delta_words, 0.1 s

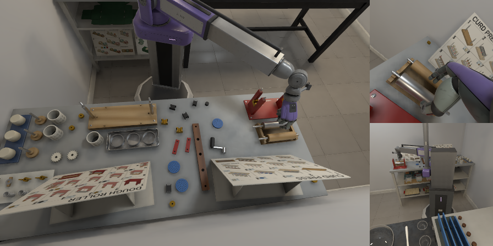R 543 753 396, -2 100 9, 15 10 -98, 56, tips 15 12 122, 24 83 123, 6 83 122, -9 31 78, -19 32 71. Base. Camera 1705, 6 90 43, 100 -7 0

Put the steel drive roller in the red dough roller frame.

R down 9 near 1 tipright 1 close 1t500500500i500499500m500500500r500500499l501501500 B500500500
